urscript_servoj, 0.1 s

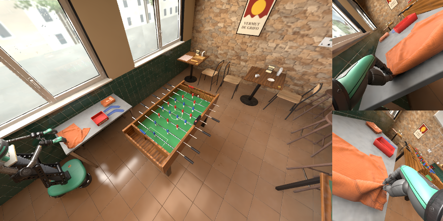R joints 8 21 -56 104 -25 -65 65, 392 -15 122, 20 0 -98, 98 4 20, 0, tips 16 41 124, 23 53 127, 3 48 126, -13 47 121, -28 49 109. L joints -35 25 3 97 19 -4 7, 327 345 42, 36 0 -93, -93 -1 -36, 0, tips 15 -38 126, 22 -52 126, 9 -52 126, -13 -47 121, -28 -49 109. Torso joints 448. Base. Camera 796 -1573 1436, 48 46 -74, 64 -76 -6
servoj([0.1385, 0.3697, -0.9816, 1.8154, -0.4308, -1.1386, 1.1269]) # right
rq_move(255) # right
set_thumb([0.016, 0.041, 0.124]) # right
set_index([0.023, 0.053, 0.127]) # right
set_middle([0.003, 0.048, 0.126]) # right
set_ring([-0.013, 0.047, 0.121]) # right
set_little([-0.028, 0.049, 0.109]) # right
servoj([-0.6184, 0.4384, 0.0576, 1.6958, 0.3348, -0.0732, 0.1137]) # left
rq_move(255) # left
set_thumb([0.015, -0.038, 0.126]) # left
set_index([0.022, -0.052, 0.126]) # left
set_middle([0.009, -0.052, 0.126]) # left
set_ring([-0.013, -0.047, 0.121]) # left
set_little([-0.028, -0.049, 0.109]) # left
set_torso([0.448])
set_base([0.000, 0.000, 0.0000])

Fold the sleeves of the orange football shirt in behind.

servoj([0.1800, 0.3446, -0.9710, 1.7450, -0.3853, -1.0980, 1.0987]) # right
set_thumb([0.021, 0.081, 0.100]) # right
set_index([0.018, 0.026, 0.113]) # right
set_middle([0.006, 0.035, 0.118]) # right
servoj([-0.6196, 0.4300, 0.0614, 1.6965, 0.3298, -0.0720, 0.1105]) # left
set_thumb([0.022, -0.084, 0.100]) # left
set_index([0.018, -0.026, 0.113]) # left
set_middle([0.005, -0.038, 0.119]) # left
set_base([0.000, 0.000, 0.0003])
